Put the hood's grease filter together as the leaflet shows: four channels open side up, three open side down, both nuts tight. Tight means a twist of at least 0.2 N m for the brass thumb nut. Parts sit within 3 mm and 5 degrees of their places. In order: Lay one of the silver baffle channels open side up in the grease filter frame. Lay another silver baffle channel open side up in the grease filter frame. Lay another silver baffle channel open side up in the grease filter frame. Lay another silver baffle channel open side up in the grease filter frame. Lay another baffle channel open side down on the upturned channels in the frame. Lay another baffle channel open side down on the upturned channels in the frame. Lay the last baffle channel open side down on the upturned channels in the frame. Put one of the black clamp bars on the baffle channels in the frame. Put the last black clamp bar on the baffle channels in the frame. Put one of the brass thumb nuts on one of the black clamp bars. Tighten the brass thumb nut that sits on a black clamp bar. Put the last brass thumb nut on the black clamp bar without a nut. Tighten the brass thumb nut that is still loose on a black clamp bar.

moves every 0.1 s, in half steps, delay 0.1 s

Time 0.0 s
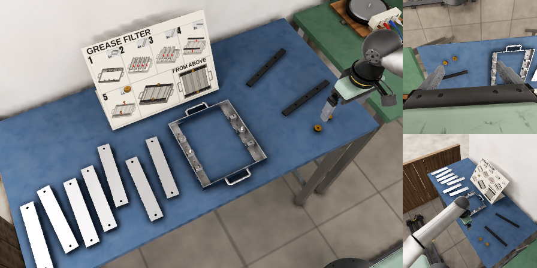C560 R600700388500600500411500454110e664639323

hold
B500502500
B500509500
B500518500
B500527499
B500535499
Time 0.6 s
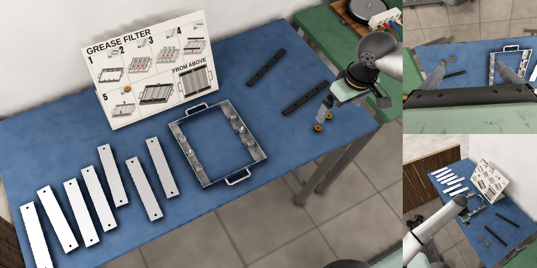C560 R596700385500600500411500454110e661639322

B500542499
B500549500
B500555499
B500560499
B500564499
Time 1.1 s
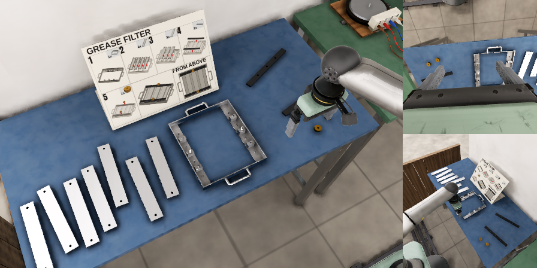C560 R573700374500600500411500454110e639639310

B499567499
B499568499
B500569499
B500569499
B500567499
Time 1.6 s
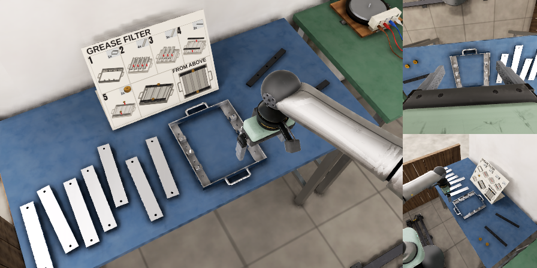C560 R540700357500600500411500454110e607639293

B499564499
B499560499
B500555499
B499549499
B499543499
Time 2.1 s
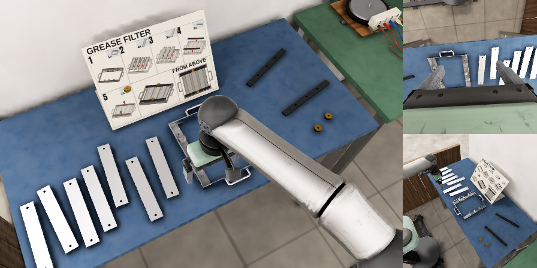C560 R511700341500600500411500455110e576639277

B500536499
B500528500
B500519500
B500510500
hold
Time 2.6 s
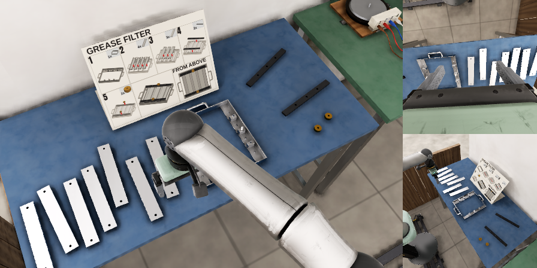C560 R497700334500600500411500455110e560639269

hold
hold
hold
hold
R499516506500500500460
R495534513500502500460
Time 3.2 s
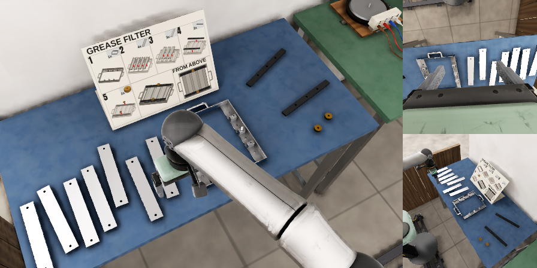C560 R497700334500600500411500455110e560639269

R490562521500502500460
R485584530500502500478
R483596534500504500500
R483600536
R485600536500504500500
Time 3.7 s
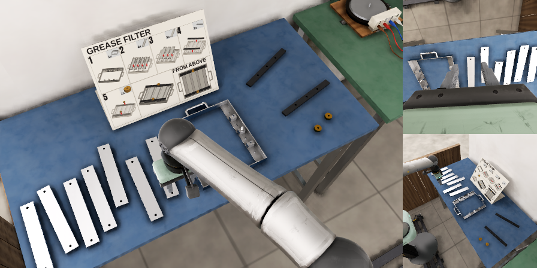C560 R494718340500600500410500457048e555642276

R485600536
R483600534502504502500
R483598534
R483598536500504500500
R485598536500504500500
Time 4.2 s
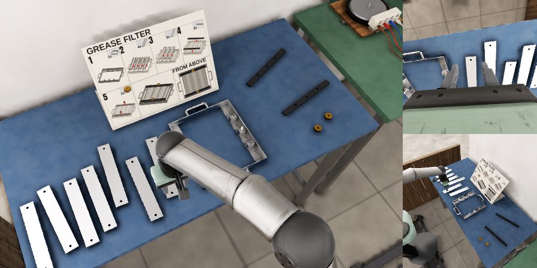C560 R490746350500600500408500460048e546651289

R485592532
R487578527502502500500
R490556519
R495534511
R498516504
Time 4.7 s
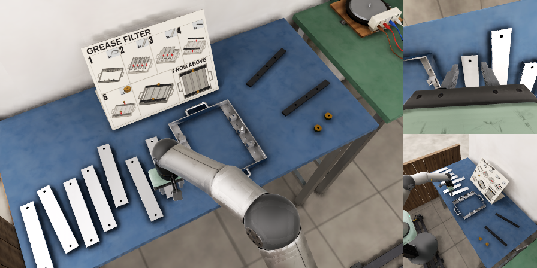C560 R486769358501600500407501462048e537663300

R498506504500502502500
R498502502
R500500500500500500500
hold
hold
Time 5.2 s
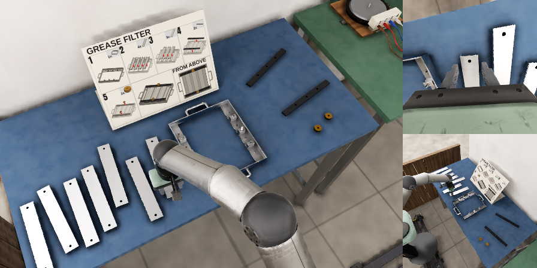C560 R486771359500600500407500463048e537665301

R500500500
hold
R500502500
R500512500
R500522498
R500526498
R500526500
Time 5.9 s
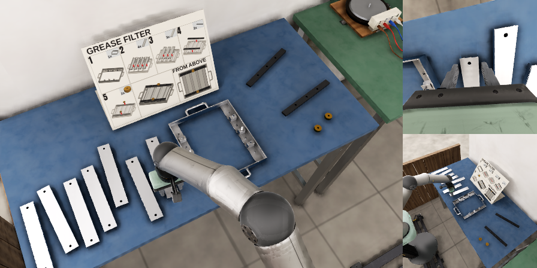C560 R486774359500600500407500463048e536666302

R500518500
R500508500500500500491
hold
hold
hold
R500498500
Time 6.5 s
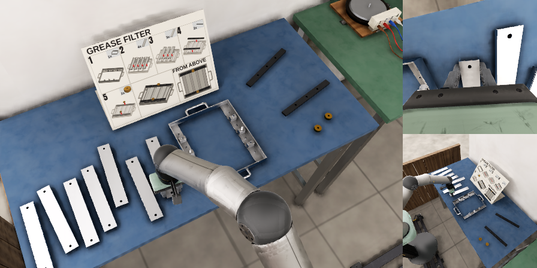C560 R486777359500600500407500463040e535667303

R500484500502500502500
R498466504506500503500
R495436511517500506500
R492410519527500511500
R492394521536500515500
